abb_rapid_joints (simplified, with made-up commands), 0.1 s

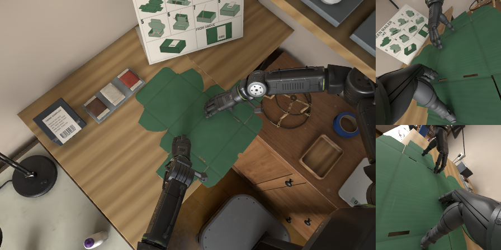R joints 86 52 -113 87 116 -30 -42, 556 -208 13, 3 2 -100, 51 86 4, 81, tips 13 -11 103, 18 89 104, 3 90 105, -11 90 102, -24 88 86. L joints 78 29 -100 92 63 -37 22, 543 2 13, 4 -1 -100, -60 80 -3, 81, tips 12 11 103, 18 -89 104, 3 -90 105, -11 -90 102, -24 -88 86. Torso joints 799. Base. Camera 442 169 943, 17 -26 -95, -72 -69 6
T_ROB_R: MoveAbsJ [86.4,51.5,-112.8,87.5,115.7,-29.9,-42.3], v10, fine, tool0;
T_ROB_R: g_MoveTo 80.6;
T_ROB_R: Set_thumb [12.6,-11.2,103.0];
T_ROB_R: Set_index [17.7,89.0,104.2];
T_ROB_R: Set_middle [3.3,89.7,105.3];
T_ROB_R: Set_ring [-10.5,90.0,102.1];
T_ROB_R: Set_little [-23.7,87.9,85.7];
T_ROB_L: MoveAbsJ [77.6,28.5,-100.4,91.7,62.9,-37.2,21.8], v10, fine, tool0;
T_ROB_L: g_MoveTo 80.6;
T_ROB_L: Set_thumb [12.4,10.8,103.1];
T_ROB_L: Set_index [17.7,-89.0,104.3];
T_ROB_L: Set_middle [3.3,-89.5,105.2];
T_ROB_L: Set_ring [-10.5,-90.1,102.1];
T_ROB_L: Set_little [-23.7,-87.9,85.7];
Set_torso [799.1];
Set_base [0.0,0.0,0.0];

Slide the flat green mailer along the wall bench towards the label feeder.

T_ROB_R: MoveAbsJ [86.3,51.4,-112.8,87.5,115.7,-29.7,-42.3], v10, fine, tool0;
T_ROB_R: Set_thumb [12.5,-10.3,103.3];
T_ROB_R: Set_index [17.8,89.0,104.3];
T_ROB_R: Set_middle [3.3,89.6,105.3];
T_ROB_R: Set_ring [-10.6,89.9,102.2];
T_ROB_R: Set_little [-23.7,87.8,85.8];
T_ROB_L: MoveAbsJ [77.5,28.8,-100.5,91.7,63.1,-37.0,21.4], v20, fine, tool0;
T_ROB_L: Set_thumb [12.6,10.3,103.3];
T_ROB_L: Set_middle [3.4,-89.5,105.2];
Set_base [-0.1,-0.1,0.0];
